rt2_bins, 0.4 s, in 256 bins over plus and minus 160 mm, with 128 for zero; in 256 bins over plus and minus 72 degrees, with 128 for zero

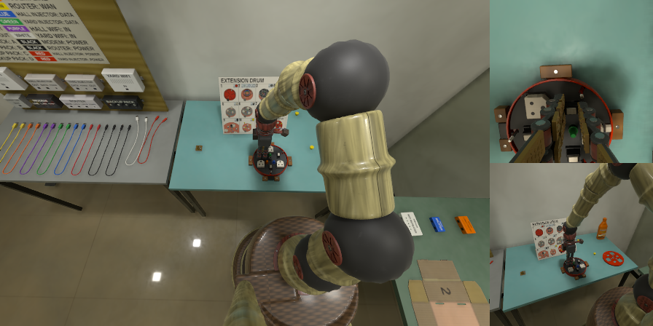R 499 70 51, 0 -1 -100, 100 -10 0, 18. Base. Camera 39 187 860, 45 -4 -89, -8 -100 0

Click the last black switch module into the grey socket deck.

0 127 128 119 129 128 128 240 128 128 128
